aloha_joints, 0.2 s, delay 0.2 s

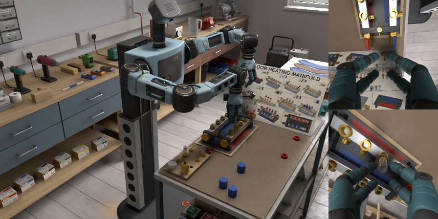R joints 81 4 -82 83 -100 96 -48, 436 67 138, 0 0 -100, 59 -81 0, 22, tips 19 -19 131, 19 19 131, -19 19 131, -19 -19 131. L joints 112 72 -97 122 -78 98 -135, 392 280 230, 0 0 -100, -100 8 0, 15, tips 19 15 131, 19 -16 131, -19 -15 131, -19 16 131. Torso joints 738. Base. Camera 996 -1211 889, -54 71 -46, 80 60 -2
[1.952, 1.265, -1.701, 2.121, -1.353, 1.708, -2.357, 0.13, 0.019, 0.015, 0.131, 0.019, -0.016, 0.131, -0.019, -0.015, 0.131, -0.019, 0.016, 0.131, 1.421, 0.064, -1.425, 1.445, -1.739, 1.680, -0.841, 0.20, 0.019, -0.019, 0.131, 0.019, 0.019, 0.131, -0.019, 0.019, 0.131, -0.019, -0.019, 0.131, 0.738, 0.000, 0.000, 0.000]

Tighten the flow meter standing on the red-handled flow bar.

[1.952, 1.265, -1.701, 2.121, -1.353, 1.708, -2.358, 0.13, 0.019, 0.015, 0.131, 0.019, -0.015, 0.131, -0.019, -0.016, 0.131, -0.019, 0.016, 0.131, 1.467, 0.074, -1.469, 1.390, -1.694, 1.640, -1.990, 0.20, 0.019, -0.020, 0.131, 0.019, 0.019, 0.131, -0.019, 0.018, 0.131, -0.019, -0.018, 0.131, 0.738, 0.000, 0.000, -0.001]
